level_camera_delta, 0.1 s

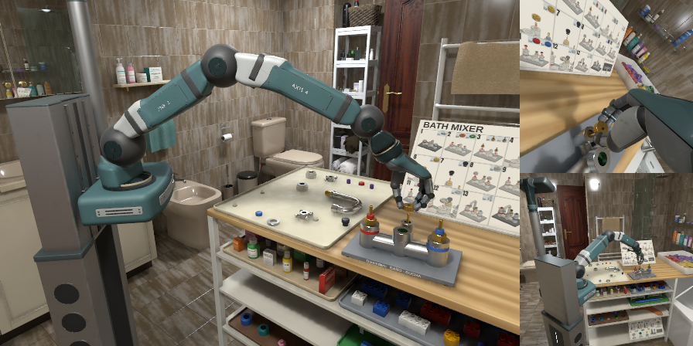R 353 354 791, 0 100 0, 99 0 -17, 19, tips 15 30 124, 24 64 125, 7 64 125. Base. Camera 1359, -1 31 95, 100 4 0

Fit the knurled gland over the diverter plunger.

R501502500500500500485t502512497i499493498m500494498 B500500500
